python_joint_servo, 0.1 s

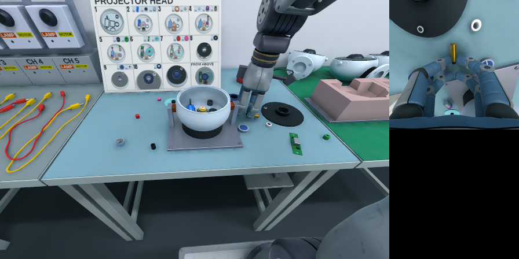R joints 3 2 121 5 56 -168, 704 1 779, 3 8 -100, -95 31 0, 7, tips 19 -12 147, 18 11 146, -18 9 145, -18 -8 146. Torso joints 95. Base. Head -4 43. Camera 317 184 1071, 73 -5 -68, -7 -100 0
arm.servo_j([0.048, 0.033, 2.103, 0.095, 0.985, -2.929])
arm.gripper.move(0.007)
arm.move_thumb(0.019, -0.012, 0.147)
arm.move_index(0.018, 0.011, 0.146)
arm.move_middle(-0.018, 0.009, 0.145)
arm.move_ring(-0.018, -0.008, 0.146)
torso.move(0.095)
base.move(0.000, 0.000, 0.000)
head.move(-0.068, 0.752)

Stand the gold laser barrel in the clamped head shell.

arm.servo_j([0.052, 0.012, 2.075, 0.095, 1.033, -2.928])
arm.gripper.move(0.000)
arm.move_thumb(0.019, -0.009, 0.146)
arm.move_index(0.018, 0.008, 0.145)
arm.move_ring(-0.018, -0.009, 0.146)
head.move(-0.070, 0.752)
